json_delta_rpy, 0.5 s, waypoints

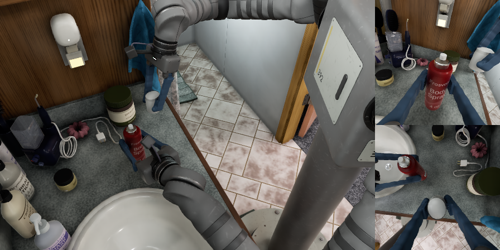R 532 -101 186, 25 22 -94, 64 -77 -1, 33. L 580 9 142, 61 -75 -25, -78 -63 0, 41. Camera 397 549 789, 4 -68 -73, -100 -3 -3

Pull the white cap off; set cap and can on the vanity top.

{"right": {"position": {"x": -3.1, "y": -6.7, "z": -126.4}, "rotation": {"roll": -0.4, "pitch": -0.4, "yaw": -0.5}, "grip": 0.20}, "left": {"position": {"x": 0.2, "y": 0.0, "z": -31.1}, "grip": 0.26}}
